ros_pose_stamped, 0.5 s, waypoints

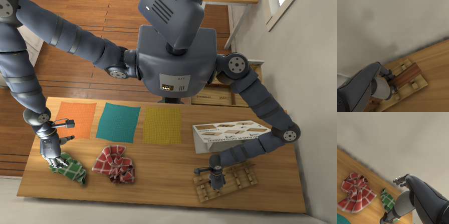R 415 -448 497, 0 0 -100, 100 0 0, 96, tips 15 -12 123, 21 106 124, 4 106 125, -13 107 122, -28 104 102. L 528 246 235, 0 0 -100, -94 -34 0, 0, tips 15 -37 124, 23 -52 125, 6 -52 126, -10 -42 56, -22 -42 51. Base. Camera 437 -15 1202, -30 0 -95, -5 100 1
right_pose: {position: {x: 0.4154, y: -0.4476, z: 0.4974}, orientation: {x: 0.707, y: 0.707, z: 0.000, w: 0.000}}
right_gripper: {position: 0.0960}
right_thumb: {thumb_x: 0.0149, thumb_y: -0.0121, thumb_z: 0.1231}
right_index: {index_x: 0.0211, index_y: 0.1057, index_z: 0.1242}
right_middle: {middle_x: 0.0039, middle_y: 0.1063, middle_z: 0.1253}
right_ring: {ring_x: -0.0125, ring_y: 0.1067, ring_z: 0.1216}
right_little: {little_x: -0.0282, little_y: 0.1044, little_z: 0.1022}
left_pose: {position: {x: 0.5278, y: 0.2457, z: 0.2346}, orientation: {x: 0.817, y: -0.576, z: -0.001, w: 0.000}}
left_gripper: {position: 0.0000}
left_thumb: {thumb_x: 0.0151, thumb_y: -0.0372, thumb_z: 0.1235}
left_index: {index_x: 0.0228, index_y: -0.0522, index_z: 0.1249}
left_middle: {middle_x: 0.0058, middle_y: -0.0516, middle_z: 0.1256}
left_ring: {ring_x: -0.0101, ring_y: -0.0424, ring_z: 0.0559}
left_little: {little_x: -0.0220, little_y: -0.0419, little_z: 0.0511}
base: {forward: 0.0000, left: 0.0000, turn_left: 0.000}

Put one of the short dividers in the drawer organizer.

right_pose: {position: {x: 0.4156, y: -0.4474, z: 0.4974}, orientation: {x: 0.707, y: 0.707, z: 0.001, w: 0.001}}
right_thumb: {thumb_x: 0.0149, thumb_y: -0.0120, thumb_z: 0.1231}
left_pose: {position: {x: 0.5238, y: 0.2800, z: 0.4057}, orientation: {x: 0.854, y: -0.521, z: -0.002, w: -0.003}}
left_thumb: {thumb_x: 0.0202, thumb_y: -0.0701, thumb_z: 0.1060}
left_index: {index_x: 0.0192, index_y: -0.0348, index_z: 0.1160}
left_middle: {middle_x: 0.0043, middle_y: -0.0326, middle_z: 0.1144}
left_ring: {ring_x: -0.0105, ring_y: -0.0420, ring_z: 0.0563}
left_little: {little_x: -0.0217, little_y: -0.0421, little_z: 0.0508}
base: {forward: 0.0002, left: 0.0000, turn_left: 0.000}
